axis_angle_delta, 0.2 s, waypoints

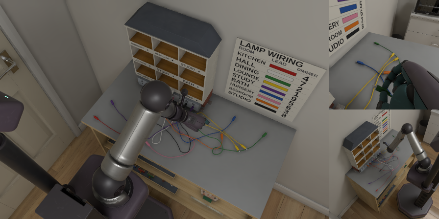R 568 -113 94, 50 -1 -86, -1 -100 1, 0, tips 17 35 106, 18 56 109, 7 45 62, -10 43 55, -22 42 50. Base. Camera -88 -370 1327, 43 30 -85, 51 -86 -5

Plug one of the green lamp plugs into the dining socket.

position: 2.5 6.3 -1.5; rotation: 0.69 0.47 0.55 0.2; gripper: 0.0; thumb: 0.2 0.9 -0.5; index: 0.2 -1.0 -0.6; middle: 0.0 0.0 0.0; ring: 0.0 -0.1 0.0; little: 0.1 0.0 0.0
